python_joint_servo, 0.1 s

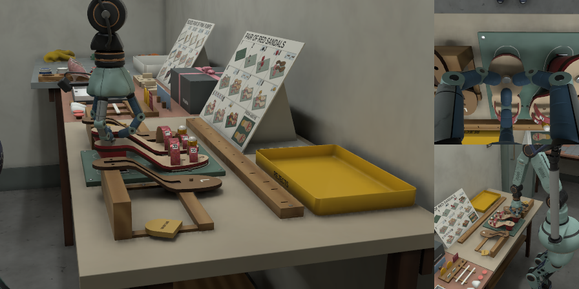R joints 7 20 139 3 14 -70, 298 -41 83, 0 0 -100, 50 87 0, 20, tips 0 -18 133, 15 9 132, -16 9 132. Torso joints 280. Base. Camera 191 -1159 377, 27 92 -27, 96 -28 1
arm.servo_j([0.125, 0.345, 2.427, 0.058, 0.237, -1.230])
arm.gripper.move(0.020)
arm.move_thumb(0.000, -0.018, 0.133)
arm.move_index(0.015, 0.009, 0.132)
arm.move_middle(-0.016, 0.009, 0.132)
torso.move(0.280)
base.move(0.000, 0.000, 0.000)

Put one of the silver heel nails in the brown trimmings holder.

arm.servo_j([0.126, 0.355, 2.426, 0.059, 0.229, -1.231])
arm.gripper.move(0.019)
